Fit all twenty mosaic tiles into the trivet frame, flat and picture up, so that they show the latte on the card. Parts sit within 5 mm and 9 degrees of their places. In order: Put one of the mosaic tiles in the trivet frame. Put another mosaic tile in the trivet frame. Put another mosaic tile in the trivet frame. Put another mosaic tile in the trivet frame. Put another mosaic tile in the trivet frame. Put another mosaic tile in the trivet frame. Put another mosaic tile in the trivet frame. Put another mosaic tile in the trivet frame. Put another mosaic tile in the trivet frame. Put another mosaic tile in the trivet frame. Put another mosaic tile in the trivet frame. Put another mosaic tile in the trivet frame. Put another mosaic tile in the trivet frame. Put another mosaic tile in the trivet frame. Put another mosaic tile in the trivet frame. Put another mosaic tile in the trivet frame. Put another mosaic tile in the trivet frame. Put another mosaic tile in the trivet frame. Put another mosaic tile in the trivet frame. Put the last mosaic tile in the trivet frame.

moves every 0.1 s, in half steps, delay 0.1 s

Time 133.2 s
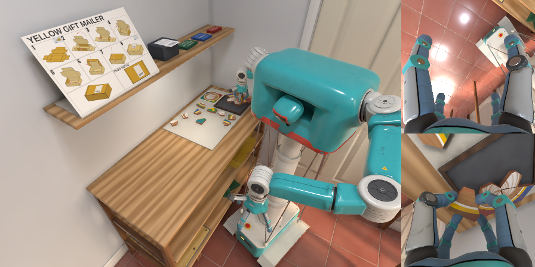C542 R558710579503598519530481594046t500470623i523500623m500529623r478500622e622652538 L539693353499600500436499577126t500573623i573500623m500427623r427500623e606628326

R500460500i480495491m499480493r521495489e500460498 L500460500e500460502
R500470500i480495491m499480493r521495489e497466496 L500470500e498466502
Ri480495491m499480493r521495489e499482496
R500496500i480495491m499480493r521495489
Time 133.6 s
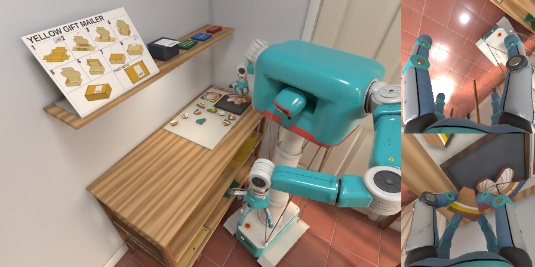C542 R558703579503598519530481594046t500470623i523500623m500529623r478500622e621643537 L539686353499600500436499577126t500573623i573500623m500427623r427500623e606619326

Ri480495491m499480493r521495489
Ri480495491m499480493r521495489
Ri480495491m499480493r521495489
R502500502t500518492i480495490m499480493r521495489
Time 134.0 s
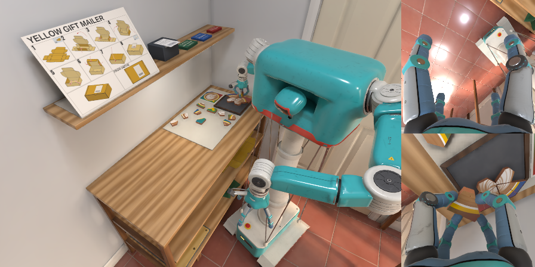C542 R558704579503598519530481594046t500470623i523500623m500529623r478500622e621643537 L539686353499600500436499577126t500573623i573500623m500427623r427500623e606619326

R507524505500506502500i480495490m499480493r521495489e500500502
R512552513503514504500i480495491m499480493r521495489e496506501
R517562524503522504500i480495491m499480493r521495489e494512497
R524560531505530505500i480495491m499480493r521495489e492512497
